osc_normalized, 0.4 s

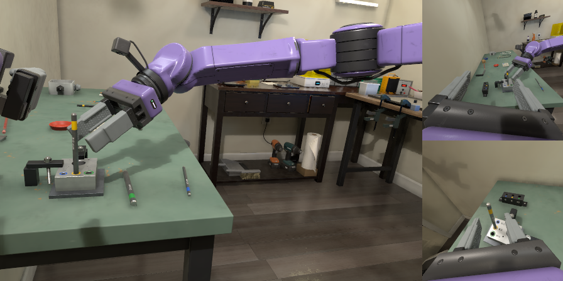R 669 -41 92, 23 83 -50, 97 -26 1, 52. L 560 172 225, 74 -67 -9, -66 -68 -33, 94. Camera 266 307 259, 44 -85 -30, -87 -48 8

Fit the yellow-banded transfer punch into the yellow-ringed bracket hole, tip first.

[-0.074, -0.280, 0.243, 0.000, 0.000, 0.000, -0.70, 0.000, 0.000, 0.000, 0.000, 0.000, 0.000, -1.00]
